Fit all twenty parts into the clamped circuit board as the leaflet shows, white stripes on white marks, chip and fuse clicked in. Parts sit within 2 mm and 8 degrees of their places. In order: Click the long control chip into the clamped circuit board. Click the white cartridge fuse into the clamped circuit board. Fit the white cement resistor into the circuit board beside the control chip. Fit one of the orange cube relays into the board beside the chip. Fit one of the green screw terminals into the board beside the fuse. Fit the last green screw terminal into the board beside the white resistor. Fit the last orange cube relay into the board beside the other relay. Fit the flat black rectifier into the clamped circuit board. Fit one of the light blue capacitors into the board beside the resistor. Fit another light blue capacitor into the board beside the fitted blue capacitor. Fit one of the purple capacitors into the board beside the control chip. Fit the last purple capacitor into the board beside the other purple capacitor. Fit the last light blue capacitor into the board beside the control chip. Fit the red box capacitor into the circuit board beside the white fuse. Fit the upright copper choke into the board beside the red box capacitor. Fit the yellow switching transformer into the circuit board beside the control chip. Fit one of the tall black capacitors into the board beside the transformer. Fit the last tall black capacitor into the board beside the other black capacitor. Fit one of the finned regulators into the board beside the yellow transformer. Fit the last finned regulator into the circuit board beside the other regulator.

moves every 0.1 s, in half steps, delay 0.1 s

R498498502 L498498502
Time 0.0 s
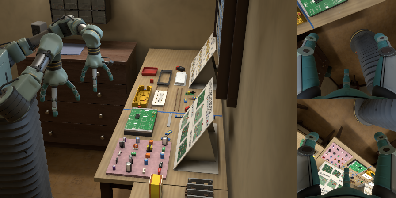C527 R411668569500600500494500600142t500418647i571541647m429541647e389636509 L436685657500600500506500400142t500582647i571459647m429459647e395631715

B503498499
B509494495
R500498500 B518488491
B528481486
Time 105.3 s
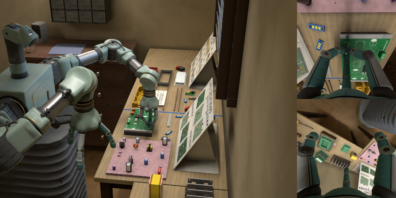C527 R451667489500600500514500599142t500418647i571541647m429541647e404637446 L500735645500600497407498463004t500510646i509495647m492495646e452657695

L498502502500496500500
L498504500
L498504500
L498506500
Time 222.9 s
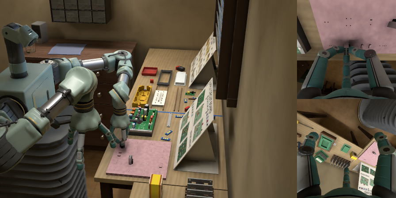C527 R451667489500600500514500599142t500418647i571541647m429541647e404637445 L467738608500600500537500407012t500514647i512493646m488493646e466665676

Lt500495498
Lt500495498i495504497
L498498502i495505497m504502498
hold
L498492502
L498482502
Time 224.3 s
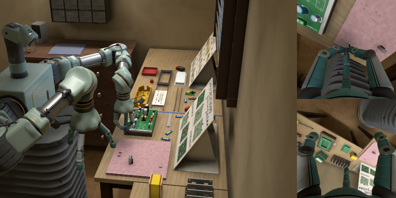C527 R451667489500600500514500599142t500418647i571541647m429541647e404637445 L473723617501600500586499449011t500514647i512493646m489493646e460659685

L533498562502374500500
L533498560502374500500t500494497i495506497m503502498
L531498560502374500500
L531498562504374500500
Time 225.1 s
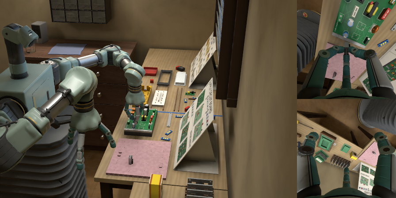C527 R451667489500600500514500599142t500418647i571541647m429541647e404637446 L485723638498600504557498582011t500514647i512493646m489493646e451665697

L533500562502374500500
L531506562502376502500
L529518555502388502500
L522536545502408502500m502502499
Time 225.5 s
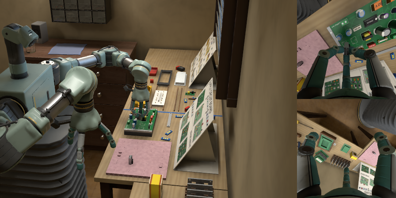C527 R451667489500600500514500599142t500418647i571541647m429541647e404637446 L490724647495600502491497600011t500514647i512493646m489493646e447668700

L516542531502436500500
L507538518500464500500t500495498i496505498m501501500
L502524508
hold
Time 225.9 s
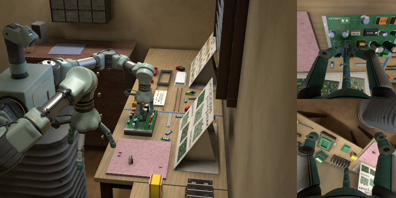C527 R451667489500600500514500599142t500418647i571541647m429541647e404637446 L492730651494600501464497593011t500514647i512493647m489493646e446672701

L498504500
hold
hold
hold
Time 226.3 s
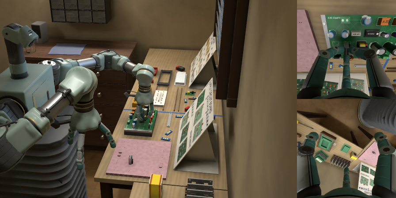C527 R451667489500600500514500599142t500418647i571541647m429541647e404637446 L492731651494600501464497593011t500514647i512493647m488493646e446673701

hold
hold
L498496498
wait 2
L498498498498496498500
L500500498496494496500
L500500500496494494500
L500502500498496496500
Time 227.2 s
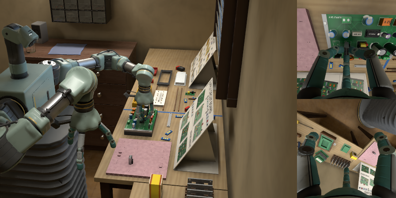C527 R451667489500600500514500599142t500418647i571541647m429541647e404637446 L493732651495600499461499592011t500514647i512493647m488493646e445674701

L500502500
L498504500
L498506500
L498506500
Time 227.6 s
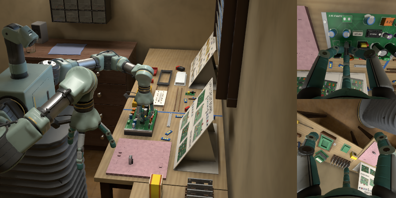C527 R451667489500600500514500599142t500418647i571541647m429541647e404637446 L493732651496600499460499592011t500514647i512493647m488493646e445674701

L498504500
hold
hold
L498498500
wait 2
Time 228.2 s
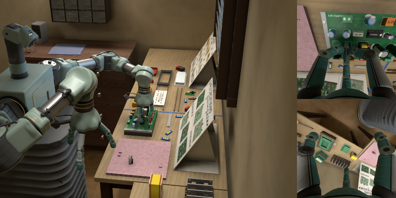C527 R451667489500600500514500599142t500418647i571541647m429541647e404637446 L493734651496600499460499592011t500514647i512493647m488493646e445675701

L498500500
L498502500t500497498i497504498m501501499
Lt500499500i499501500m500501500
Lt500501500i501500500m499500500
Lt500502500i502499500m498499500
Lt500502500i502499500m498498500
hold
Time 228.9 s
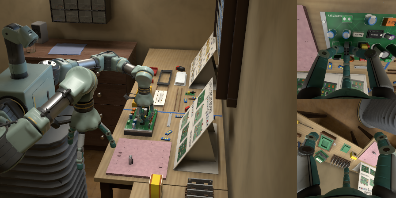C527 R451667489500600500514500599142t500418647i571541647m429541647e404637446 L493734651496600499460499592014t500516647i514492647m487493646e445675701

Lt500501500
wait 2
L498488500
L498478500
L498464500
L496456494500504500500t500503500i502499500m497499500
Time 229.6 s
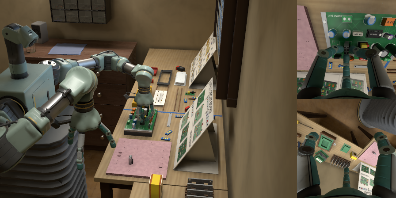C527 R451667489500600500514500599142t500418647i571541647m429541647e404637446 L493732651496600499461499592017t500517647i514492647m486492647e445674701

L493464474500516500500
L489476447500532498500t500502500
L481490405500558498500
L475494369500580498500
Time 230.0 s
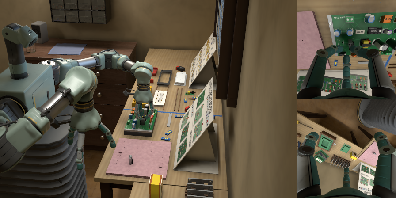C527 R451667489500600500514500599142t500418647i571541647m429541647e404637446 L492727646497600499470500595022t500519647i516491647m484491647e447672700

L471496343500594498500e583490405
L469498333500602498500
L467496330500604498500
L465498330498604498500i500500499
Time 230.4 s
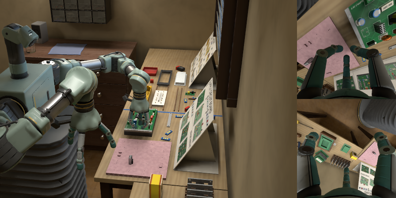C527 R451667489500600500514500599142t500418647i571541647m429541647e404637446 L488727622498600501521499598022t500519647i516491647m483491647e458671688

L465500330498604498500
L467504332498604498500
L469516341498598498500
L472528357496588498500
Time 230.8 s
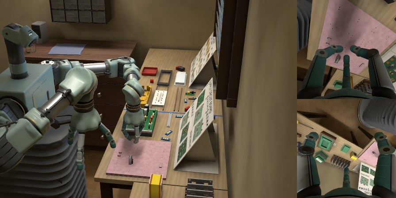C527 R451667489500600500514500599142t500418647i571541647m429541647e404637446 L482728591499600501577500564022t500519647i516491646m483491647e472669660

L478530395496566498500
L484524433498542500500
L490514468498522500500
hold
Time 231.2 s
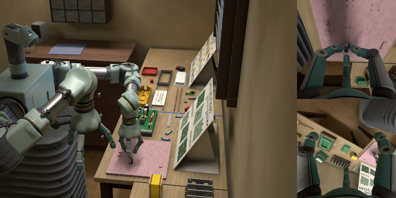C527 R451667488500600500514500599142t500418647i571541647m429541647e404637446 L479733577500600501592500539022t500519647i516491646m483491647e475670648

L498500498
hold
hold
hold
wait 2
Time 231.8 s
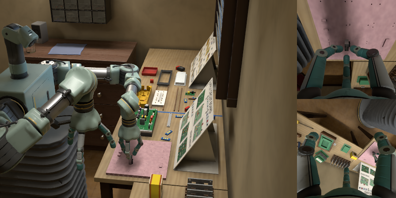C527 R451667489500600500514500599142t500418647i571541647m429541647e404637446 L479733576500600500593500537022t500519647i516491646m483491647e475671646

L498498504
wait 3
L498500502
L498502502
L500508502
L498514502
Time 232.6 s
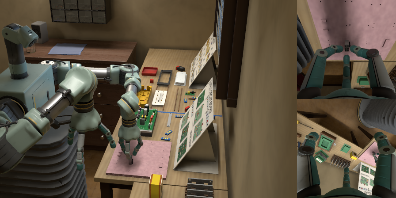C527 R451667489500600500514500599142t500418647i571541647m429541647e404637446 L479734576500600500593500537022t500519647i516491646m483491647e475671646

L498520502
L498522502
L498518502
hold
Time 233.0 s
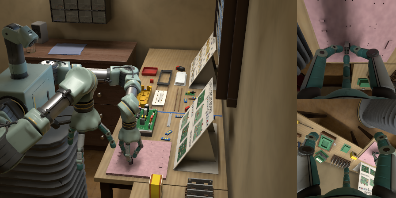C527 R451667489500600500514500599142t500418647i571541647m429541647e404637446 L479737576499600500593500537022t500519647i516491646m483491647e475673646

L498504502
hold
Lt500495500i497502500m504502500
Lt500494500i496502500
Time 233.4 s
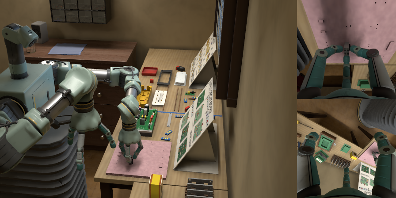C527 R451667489500600500514500599142t500418647i571541647m429541647e404637446 L479738576500600500593500537022t500519647i516491646m483491647e475674646

Lt500494500m504502500
Lt500494500i496502500m505503500
Lt500499500i500501500m501500500
Lt500496497i496503497m505503497
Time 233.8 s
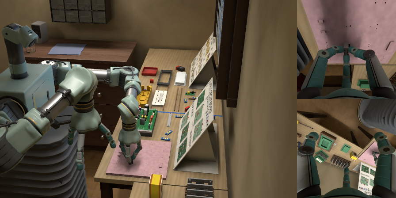C527 R451667489500600500514500599142t500418647i571541647m429541647e404637446 L479738576500600500593500537013t500513648i513492647m487492647e475674646

Lt500495497i494504496m506503496
Lt500494497i493504497m506504497
hold
Lm504503498
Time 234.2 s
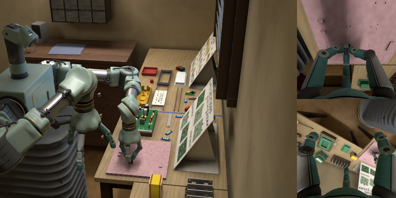C527 R451667489500600500514500599142t500418647i571541647m429541647e404637446 L479738576500600500593500537011t500513647i512492646m489493646e475674646

hold
hold
L498486502
L498472506500498498500
L503448522500486498500i495505497
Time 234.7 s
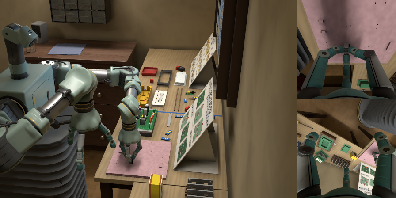C527 R451667489500600500514500599142t500418647i571541647m429541647e404637446 L479737576500600500593500537011t500513647i512492646m489493646e475673646

L506430546502470500500
L515434587502442500500
L519452627502416502500
L525476659504394502500
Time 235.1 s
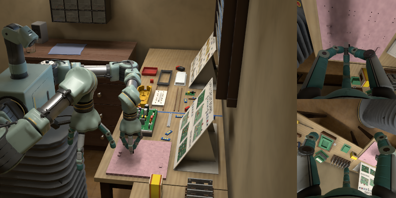C527 R451667488500600500514500599142t500418647i571541647m429541647e404637446 L481727587500600501580499560011t500513647i512492646m489494646e473668657

L527490673504384502500
L528496679504380504500
L530496679504378504500
L528498677504380504500
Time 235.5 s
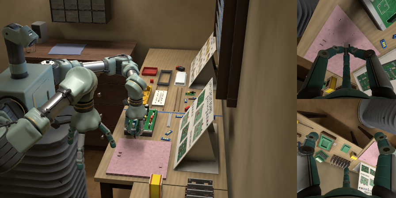C527 R451667489500600500514500599142t500418647i571541647m429541647e404637446 L486726611498600502535499594011t500513647i512492646m489494646e466669674

L527502667504386504500
L521514637502408504500i495506497m504502499
L513524599502432502500
L507528558502462502500
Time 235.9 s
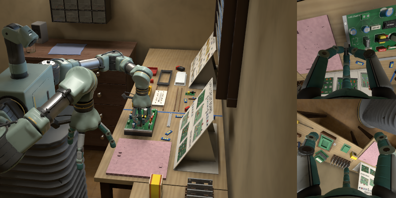C527 R451667489500600500514500599142t500418647i571541647m429541647e404637446 L490727637494600501475498597011t500513647i512493646m489493646e454671693

L503522526502482500500t500495498i496505497m503501498
L500514508i496504498m502501499
hold
hold
